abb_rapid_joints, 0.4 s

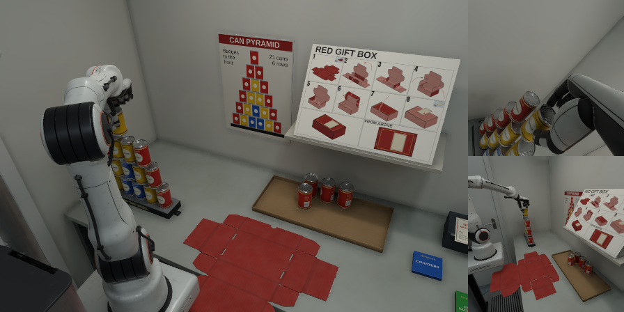R joints -37 -10 116 0 24 -14, 505 376 404, 23 18 -96, 73 62 29, 29, tips 23 32 177, 22 101 177, 9 64 89, -15 61 80, -31 60 72. Torso joints 525. Base. Camera -332 -517 1011, 72 38 -58, 42 -90 -6
MoveAbsJ [-37.2,-10.4,116.0,-0.2,24.0,-14.0], vmax, fine, tool0;
g_MoveTo 29.4;
Set_thumb [22.8,32.0,176.6];
Set_index [21.8,101.4,177.5];
Set_middle [9.3,63.9,89.4];
Set_ring [-14.7,60.7,79.5];
Set_little [-31.5,59.5,72.1];
Set_torso [524.6];
Set_base [0.0,0.0,0.0];

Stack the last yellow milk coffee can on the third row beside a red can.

MoveAbsJ [-37.0,-10.3,116.4,3.1,23.4,-16.6], vmax, fine, tool0;
g_MoveTo 14.0;
Set_thumb [25.3,64.9,167.6];
Set_index [25.8,71.4,169.5];
Set_middle [9.3,64.0,89.4];
Set_ring [-14.9,60.4,79.3];
Set_little [-30.9,59.5,71.9];
Set_base [0.1,0.0,0.0];
